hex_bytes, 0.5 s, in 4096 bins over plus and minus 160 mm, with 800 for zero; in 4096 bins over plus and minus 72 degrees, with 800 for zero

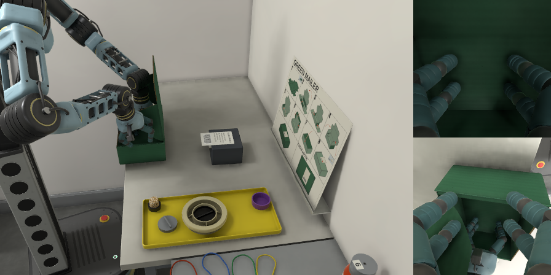R -234 715 994, 14 92 36, -97 20 -13, 52, tips 19 -34 131, 19 34 132, -19 34 132, -19 -34 131. L -252 818 1189, 0 100 0, -99 0 -13, 53, tips 18 34 131, 19 -34 131, -19 -34 131, -19 34 131. Base. Camera 1615, -1 59 81, 100 1 0

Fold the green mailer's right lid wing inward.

6AD6228E280C8107FF88D8008008008008008008008008008007FA8087FA7FD8008008008008A8800800800800800800800800800800800800800800800
